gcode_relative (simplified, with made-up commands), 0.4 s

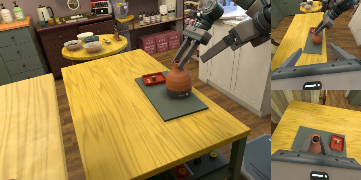R 606 -253 167, 66 -1 -75, -2 -100 0, 38. L 587 -28 283, 10 -74 -67, -99 -13 0, 128. Camera 1079 499 568, -28 -82 -51, -91 39 -12

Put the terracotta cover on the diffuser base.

T1 G91 G1 X0.7 Y-0.4 Z-1.3 A0.0 B0.0 C0.0 S27.3
T2 G91 G1 X0.0 Y0.4 Z0.0
